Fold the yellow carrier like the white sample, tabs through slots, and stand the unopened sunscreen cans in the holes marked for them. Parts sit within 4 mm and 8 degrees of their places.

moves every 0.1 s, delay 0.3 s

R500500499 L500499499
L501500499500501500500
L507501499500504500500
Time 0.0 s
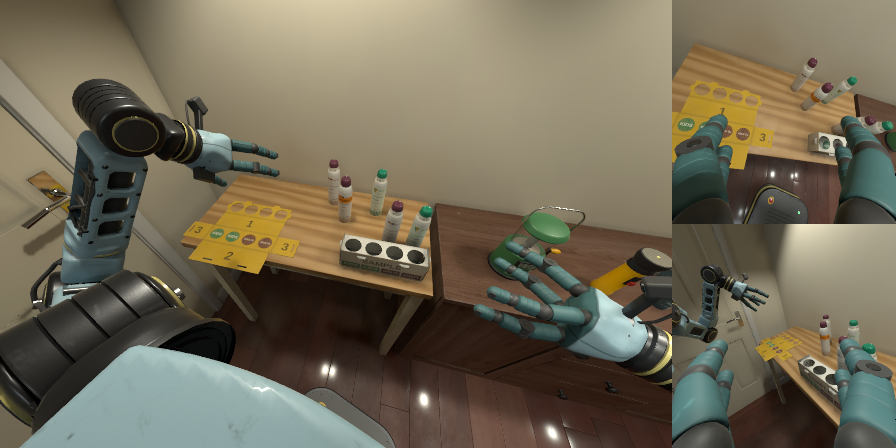C548 R561573292426507567567522571112t519434631i519566631m481566631r481434631e594604187 L452568353529573562595472489112t519566631i519434631m481434631r481566631e398587290 E530548

L518504499500510501500e505503507
R500499498 L532508498501517502500e509504512
L545511497501525503500e513506517
L557514493502532504500e517505521
L567515488503538504500e520504524
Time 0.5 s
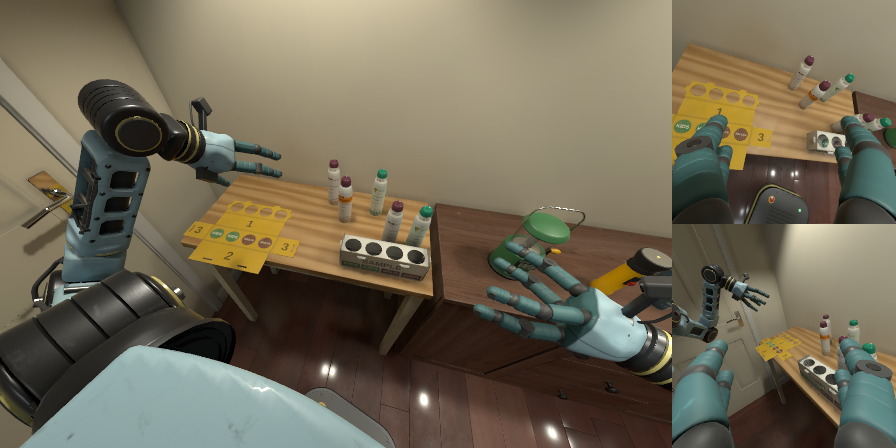C548 R561573292426507567567522571112t519434631i519566631m481566631r481434631e594604187 L454568354531573560595472484112t519566631i519434631m481434631r481566631e399587291 E530548

L574516482504542505500e523503527
L576516475506545505500e524501528
L575516469507546505500e525499528
L570517464508545505500e524497527
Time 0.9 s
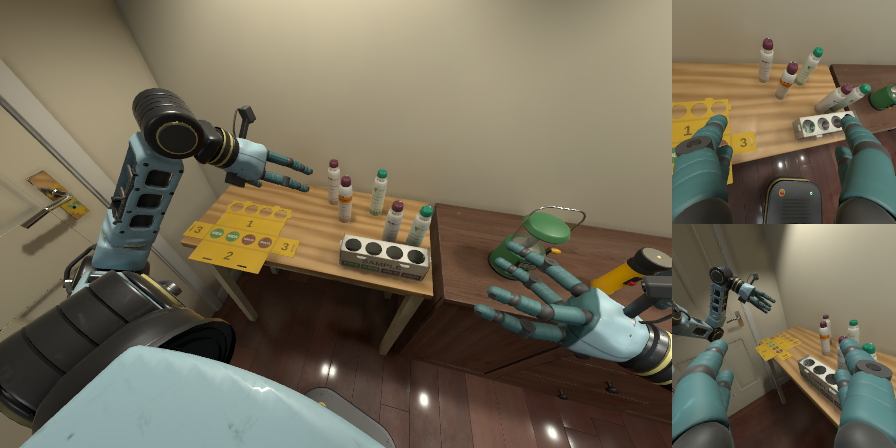C548 R561573292426507567567522571112t519434631i519566631m481566631r481434631e594603187 L473573352546575548585477453112t519566631i519434631m481434631r481566631e404588298 E530548

L562517461508542504500e523494524
L552518461507539504500e520493521
L542517464506534503500e517492518
L531516470506528503500e513493514
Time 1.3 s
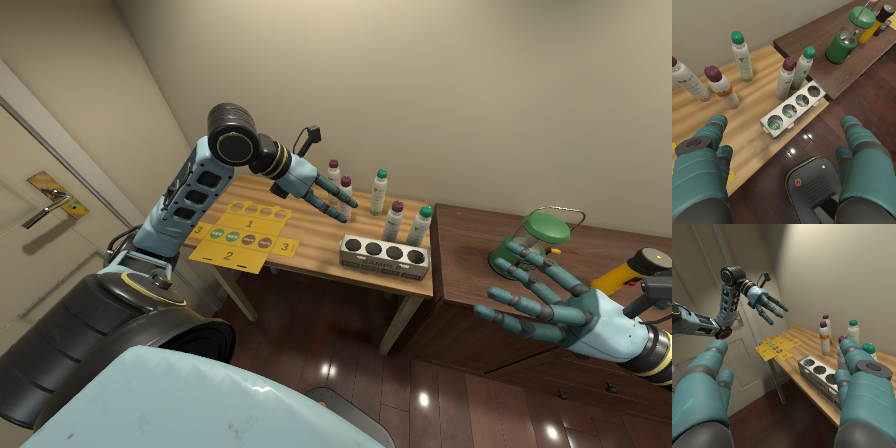C548 R561573291426507567567522571112t519434631i519566631m481566631r481434631e594603187 L499579342560576525550488415112t519566631i519434631m481434631r481566631e412587308 E530548

L521512477504521502500e509494510
L513508485503513501500e506496506
L506504492e503498503
hold
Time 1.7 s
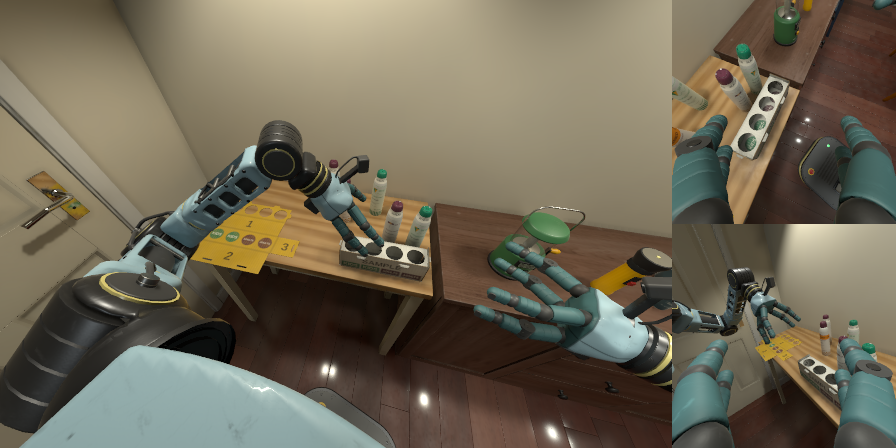C548 R561573291426507567567522571112t519434631i519566631m481566631r481434631e594604187 L515585329562578505512497401112t519566631i519434631m481434631r481566631e418585315 E530548

L500500498500501500500
hold
hold
hold
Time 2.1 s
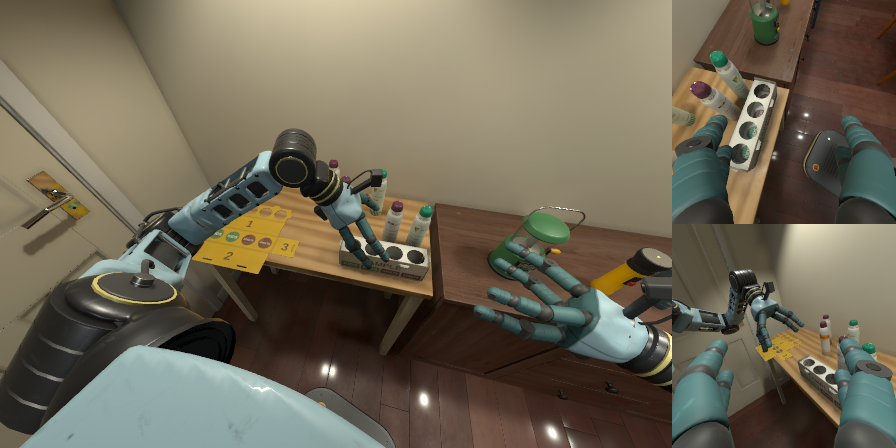C548 R561573291426507567567522571112t519434631i519566631m481566631r481434631e594604187 L518588326562579500501500400112t519566631i519434631m481434631r481566631e419584316 E530548

hold
hold
L499499498
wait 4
Le509514496
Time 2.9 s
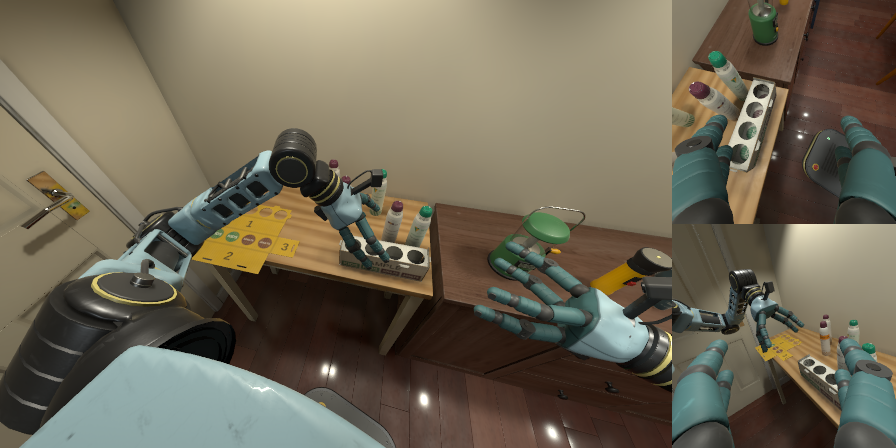C548 R561573291426507567567522571112t519434631i519566631m481566631r481434631e594604187 L518588325561579500500500400112t519566631i519434631m481434631r481566631e420584316 E530548

Le522529492
Le533540487
Le540542484
Le545540481
Le548537479
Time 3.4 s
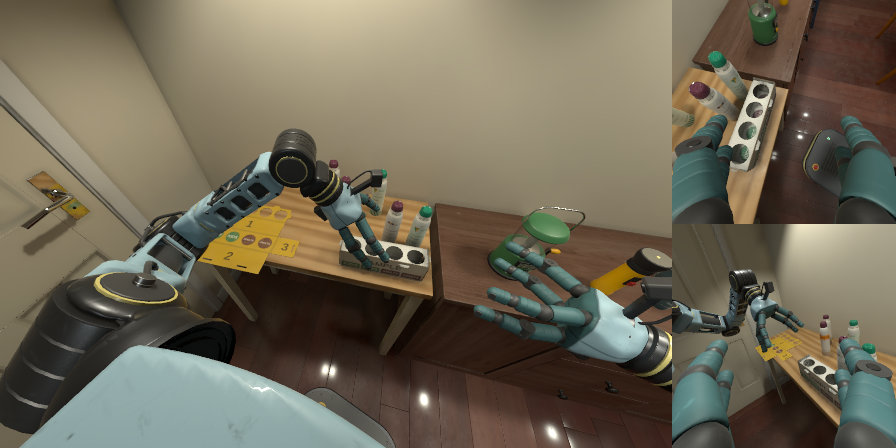C548 R561573291426507567567522571112t519434631i519566631m481566631r481434631e594604187 L518588325562579500500500400112t519566631i519434631m481434631r481566631e422588315 E530548

Le551532477
Le547525479
hold
L499500499
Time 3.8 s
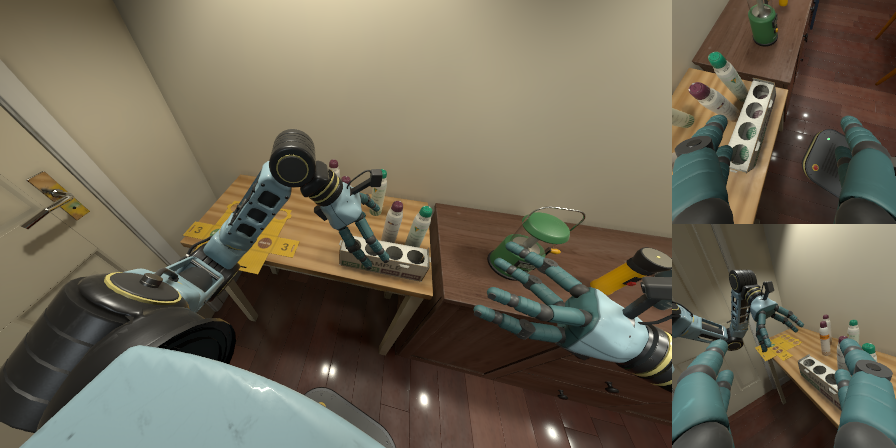C548 R561573291426507567567522571112t519434631i519566631m481566631r481434631e594603187 L518587325562579500500500400112t519566631i519434631m481434631r481566631e437602309 E530548

hold
hold
hold
hold
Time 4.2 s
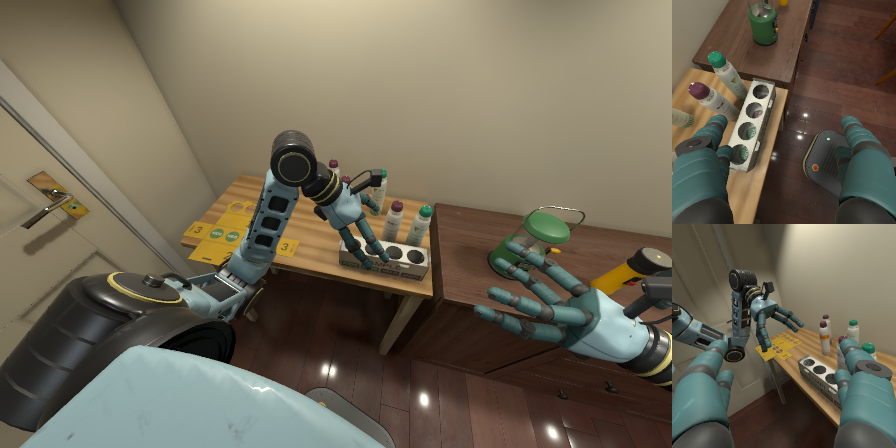C548 R561573291426507567567522571112t519434631i519566631m481566631r481434631e594603187 L518587325562579500500500400112t519566631i519434631m481434631r481566631e448608304 E530548

hold
B501506505
B502516512
B504527521
B505537529
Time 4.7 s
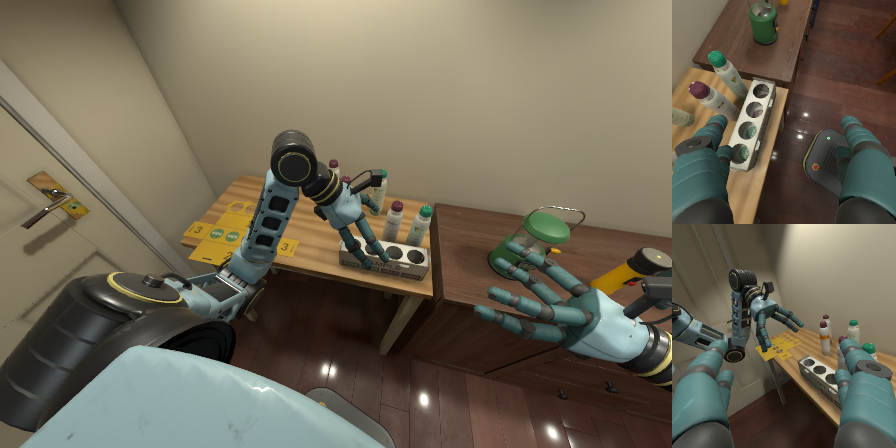C548 R561573291426507567567522571112t519434631i519566631m481566631r481434631e594603187 L518587325561579500500500400112t519566631i519434631m481434631r481566631e448608304 E530548

B506546537
B506553542
R498499499 B507559547
B507563550
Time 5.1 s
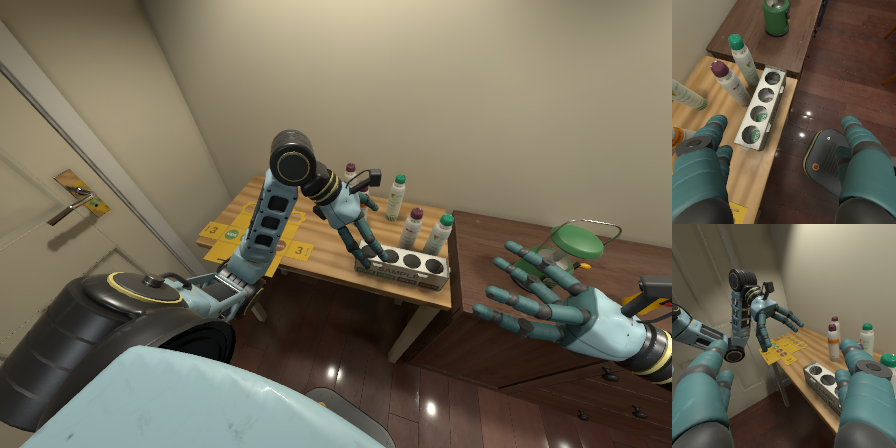C548 R560573292426507567566522571112t519434631i519566631m481566631r481434631e593604188 L517587326561579500500500400112t519566631i519434631m481434631r481566631e447608304 E530548

B507565551
B507565551
B507563550
B506558547
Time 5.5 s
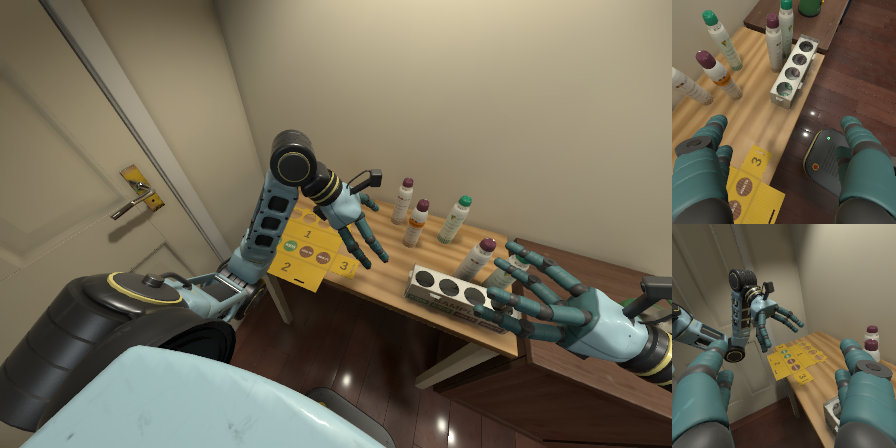C548 R560573291426507567566522571112t519434631i519566631m481566631r481434631e593603187 L518587325561579500500500400112t519566631i519434631m481434631r481566631e447608304 E530548

B506552542
B505545536
B505536529
B504526521
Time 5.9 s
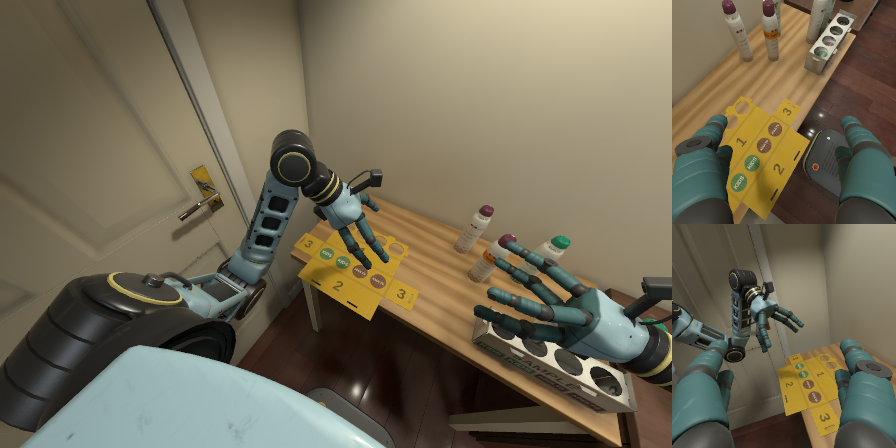C548 R561573291426507567567522571112t519434631i519566631m481566631r481434631e594603186 L518588325562579500500500400112t519566631i519434631m481434631r481566631e449608303 E530548

B502516512
hold
hold
hold
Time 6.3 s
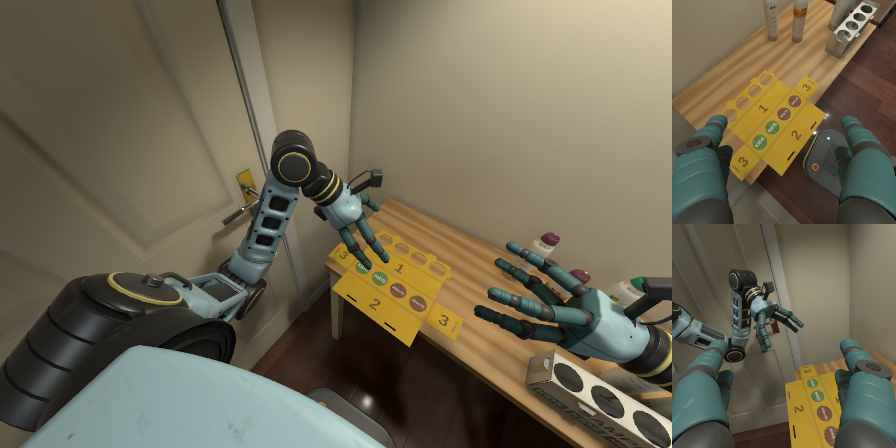C548 R561573291426507567567522571112t519434631i519566631m481566631r481434631e595603186 L519588325562579500500500400112t519566631i519434631m481434631r481566631e450608303 E530548

hold
hold
hold
hold
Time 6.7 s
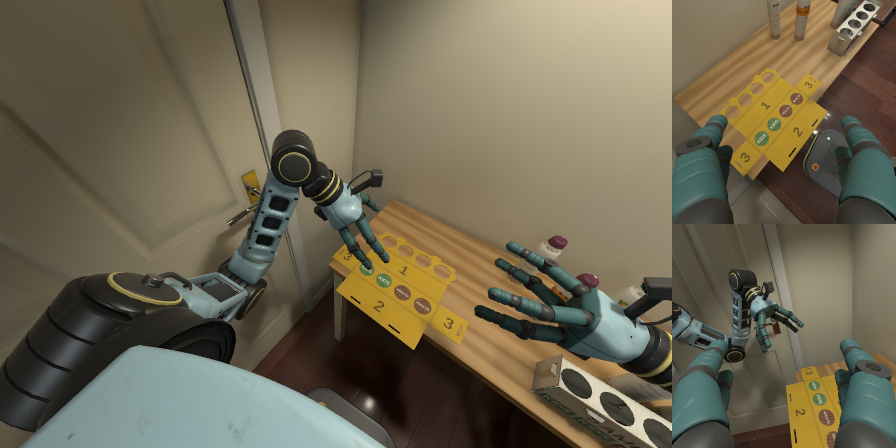C548 R561573291426507567567522571112t519434631i519566631m481566631r481434631e594604187 L518587325561579500500500400112t519566631i519434631m481434631r481566631e448608304 E530548

hold
hold
hold
hold
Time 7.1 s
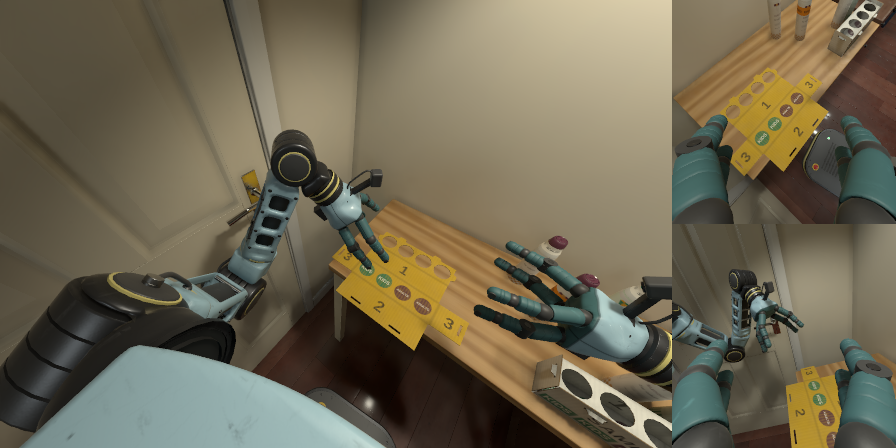C548 R561573291426507567567522571112t519434631i519566631m481566631r481434631e594603187 L518587325561579500500500400112t519566631i519434631m481434631r481566631e448608303 E530548

E496500
E477500
E446501
E413501
E389501
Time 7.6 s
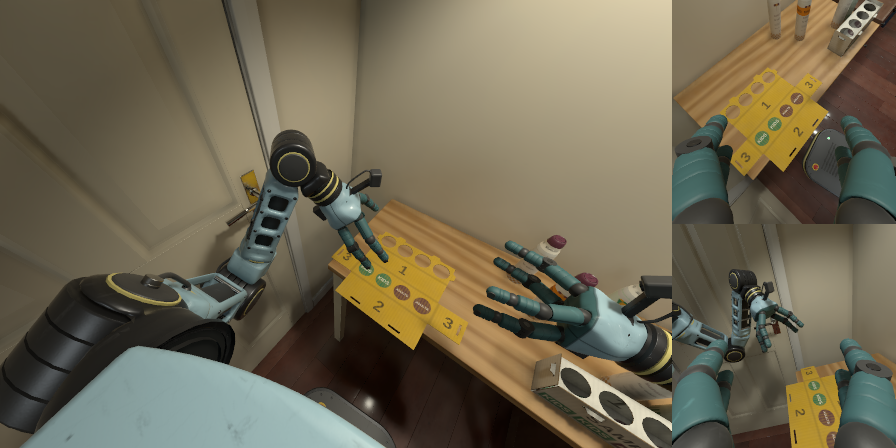C548 R560573292425507566566522572112t519434631i519566631m481566631r481434631e595603188 L517587326561579501501500400112t519566631i519434631m481434631r481566631e447608303 E529548

E382501
E392501
E419501
hold
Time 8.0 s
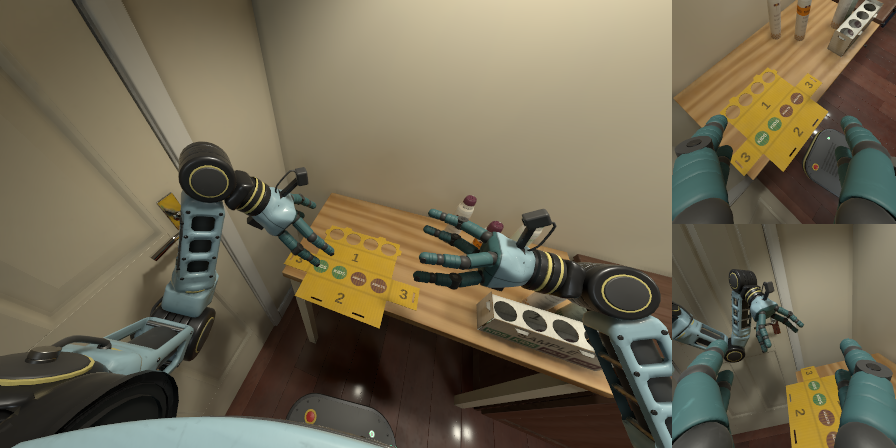C548 R534573310406507534535522591112t519434631i519566631m481566631r481434631e604603225 L481587325557579523537500407112t519566631i519434631m481434631r481566631e425608279 E508548

hold
hold
hold
hold
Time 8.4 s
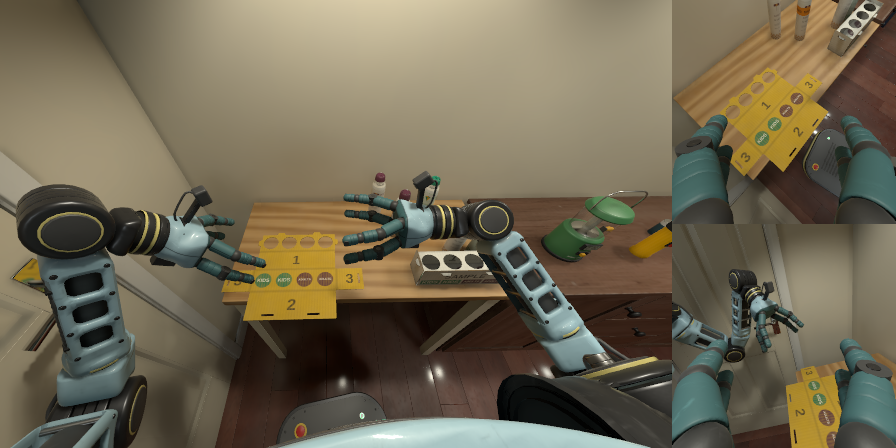C548 R506573317400507502503522597112t519434631i519566631m481566631r481434631e600603260 L451587314546579540566500425112t519566631i519434631m481434631r481566631e413608252 E489548

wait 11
R501511514499502492500t500509500i500491500m500491500r500509500 L504514514499493501500t500490500i500510500m500510500r500490500e489496495
R503523530498504484500t500512500i500488500m500488500r500512500 L509528530498486501500t500488500i500512500m500512500r500488500e480492494
R504532542498505479500t500511500 L511539541497481501500t500489500i500512500m500512500r500488500e478488497
R504534545498506477500t500511499i500490499m500490499r500510499 L511543545496479501500t500495501i500509502m500509502r500491502e491493504
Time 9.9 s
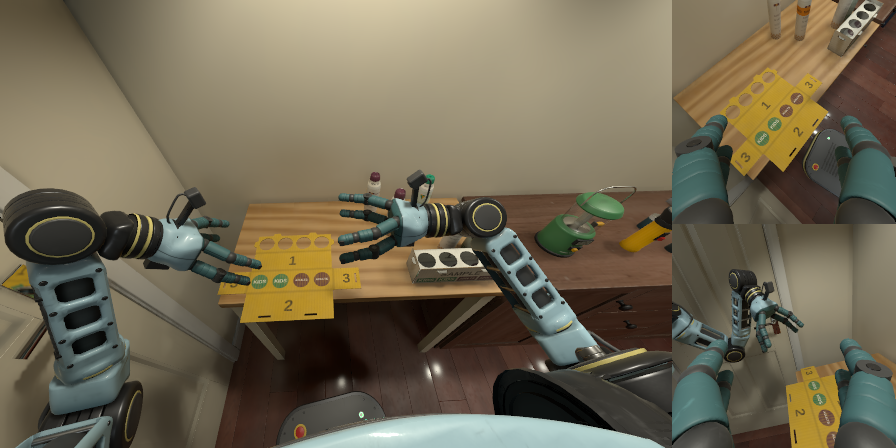C548 R505573317400507500502522597112t519434631i519566631m481566631r481434631e599603261 L450587313546579541567500426112t519566631i519434631m481434631r481566631e413608250 E488548

R504534545498506477500t500511500i500489500m500489500r500511500 L511543545497479501500t500498500i500503500m500503500r500497500
R505534544498506476500t500511495i500489497m500489497r500511497 L513543544497479502500t500492501i500511501m500511501r500489501
R505534544498506476500t500513488i500488491m500488491r500512491 L513542544497479502500t500499499i500499499m500499499r500501499
R504534545498507476500t500506491i500488487m500488487r500512487 L513542545497479502500t500492500i500512500m500512500r500488500
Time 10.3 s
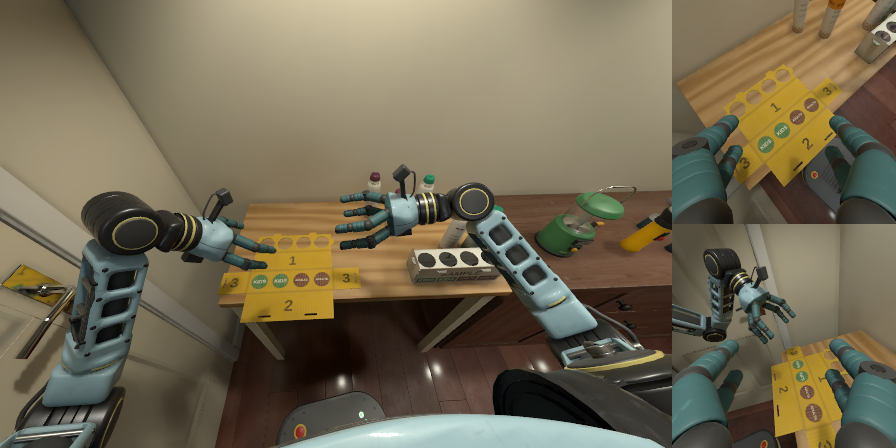C548 R505583329404528504511523597090t519447631i519554631m481554631r481446631e602598271 L453599326536582545580498440092t519554631i519446632m481446632r481554632e407605250 E488548

R503534545498507476500t500505492i500494491m500494491r500506491 L513542545498479502500t500504499i500495499m500495499r500505499
R503534545498507476500i500496495m500496495r500504495 L513543545498479502500e538501522
R503534545498506476500t500505497i500494500m500494500r500506500 L513543545498478502500
R503535544498506476500t500502498i500498497m500498497r500502497 L514543544497478502500
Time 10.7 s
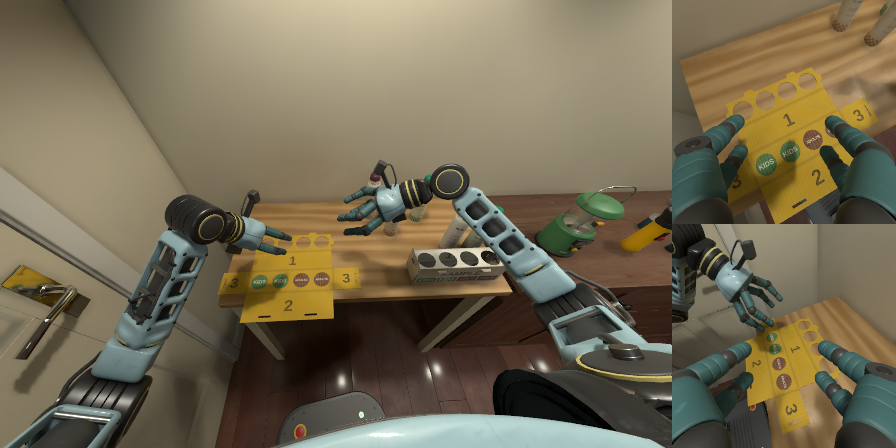C548 R507595345416553509523521595061t519462622i519540625m481540625r481460625e598592284 L457614342523585548592497462082t519550632i519451632m481451632r481549632e415606256 E488548

R502535544499506476500t500504499i500493498m500493498r500507498 L514542545497479502500
R501533542499506477500t500499500i500503499m500503499r500497499 L513539542498480502500
R501522529499504483500t500499500i500502499m500502499r500498499 L509527529499486502500
hold
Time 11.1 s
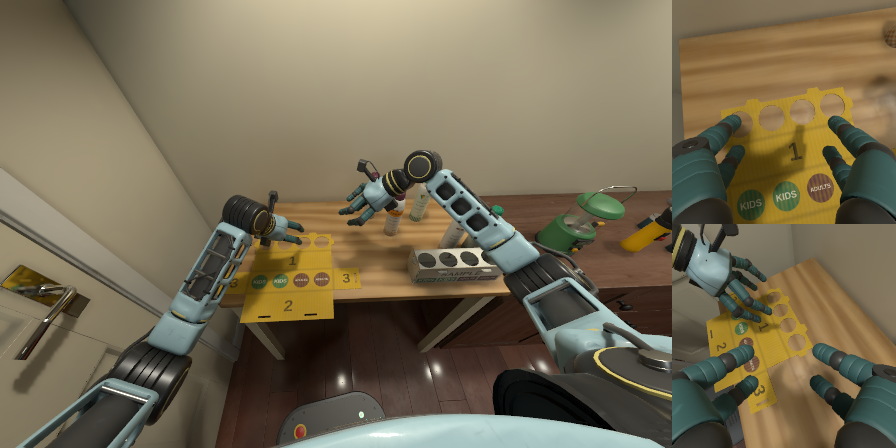C548 R509608361434575512535516592052t519466618i519534620m481534620r481466620e589588295 L461629358508587548599498487089t519553631i519448631m481448631r481552631e428605264 E488548

hold
R499499498501501499500
hold
hold
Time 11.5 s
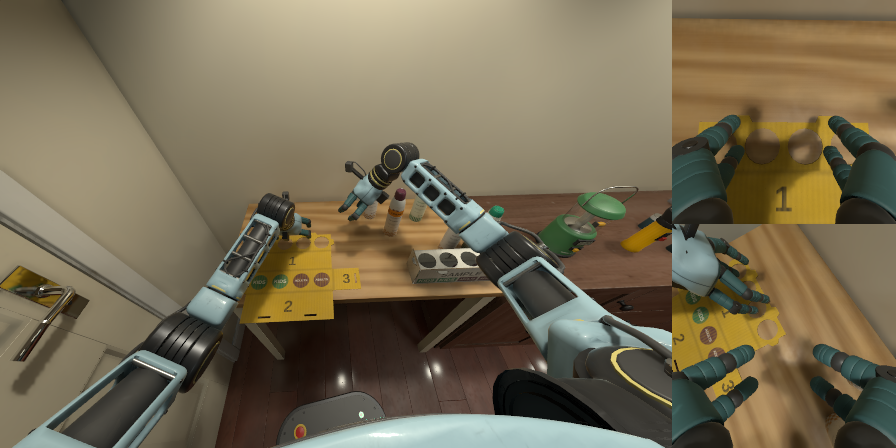C548 R510618372452587512542510590053t519465618i519535618m481535618r481465618e579584302 L464640369498589546600500505090t519553631i519447631m481447631r481553631e439599272 E488548

hold
hold
R498499498 L499499499
hold
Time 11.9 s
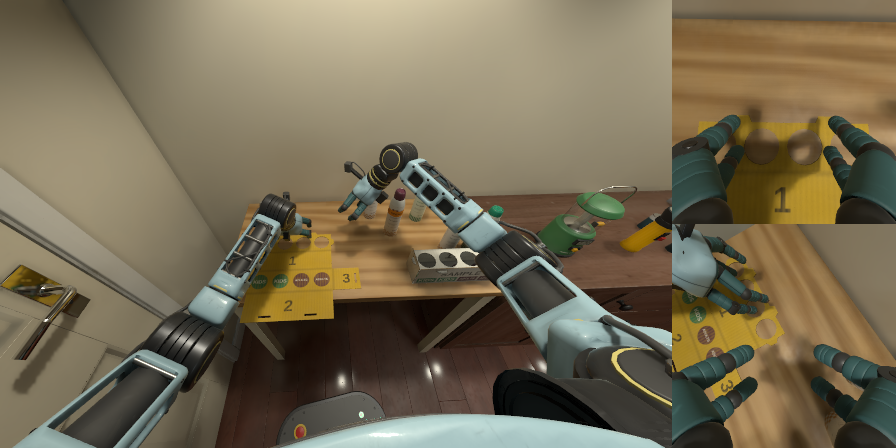C548 R510618372453587514543509590054t519465618i519535618m481535618r481465618e579584303 L465640370497588547600500505090t519553631i519447631m481447631r481553631e439599272 E488548

hold
hold
L499499499
hold
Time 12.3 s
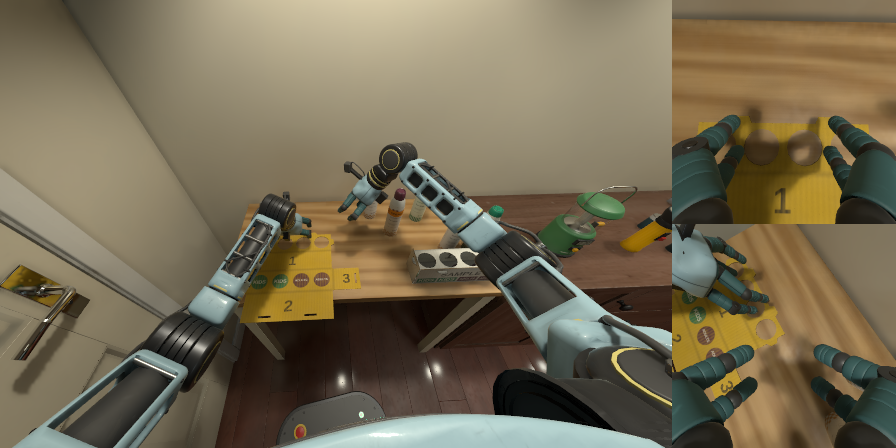C548 R510618372453587514543509590054t519465618i519535618m481535618r481465618e579585303 L465640370497588547600500505090t519553631i519447631m481447631r481553631e439599272 E488548

hold
L499512499
L498523499
L498525498
L501518498
L512510497
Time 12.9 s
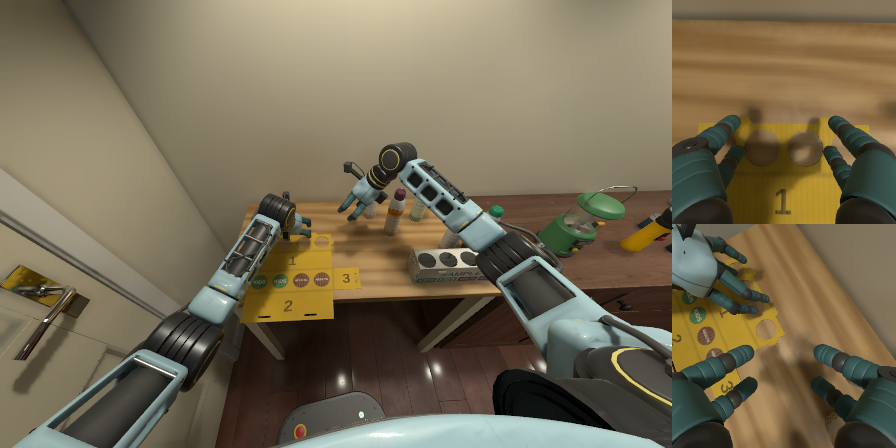C548 R510618372453587514543509590054t519465618i519535618m481535618r481465618e579585303 L464641370497588547600500505090t519553631i519447631m481447631r481553631e439599272 E488548

L523507496
L532507496
L534505497m500503500r500503500
L525498497500501501500r500505500
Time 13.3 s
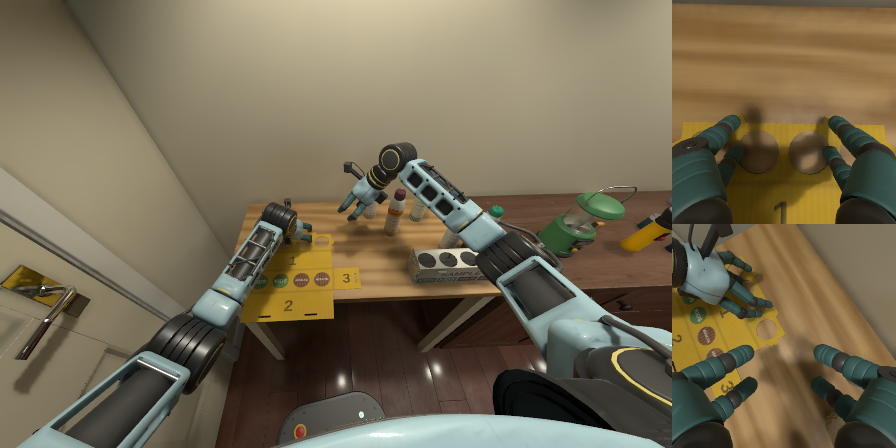C548 R510617372453587514543509590054t519465618i519535618m481535618r481465618e579585303 L465647370498588547600500505090t519553631i519447631m481446631r481551631e440599272 E488548

L513491497500502501500t500499500m500503501r500504500e502498502
L501489490501508500500t500496501i500506501m500507502r500497501e487507494
L493490482502515499500t500492501i500511501m500511502r500488501
L489494474503521498500t500489501i500517501m500516501r500482500
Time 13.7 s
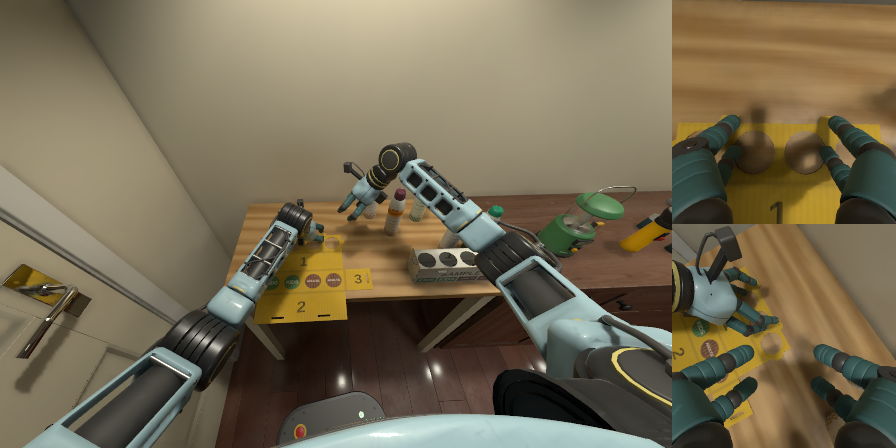C548 R510618373453587514543509590054t519465618i519535618m481535618r481465618e579585304 L475647370499588547600499505090t519553631i519447631m481445631r481549631e446598273 E488548

L488497473503523498500t500502499i500497499m500498499r500504499
L489498473503524498500r500509499
L489499474502524498500t500507499
L489499474502524497500i500495499
